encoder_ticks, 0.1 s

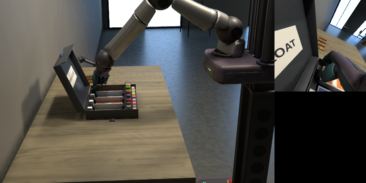R joints -15 64 -21 79 139 -37 -43, 661 -107 37, 28 -6 -96, -2 -100 6, 2, tips 16 37 123, 15 63 125, 7 45 63, -10 43 56, -22 41 51. Torso joints 757. Base. Camera 528 1523 671, -4 -93 -37, -100 5 -1
1877,2774,1814,2947,3624,1624,1556,2,16,37,123,15,63,125,7,45,63,-10,43,56,-22,41,51,757,0,0,2048

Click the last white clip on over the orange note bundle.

1877,2772,1814,2950,3623,1625,1557,0,17,49,119,17,51,120,7,45,63,-10,43,56,-22,41,51,757,0,0,2048
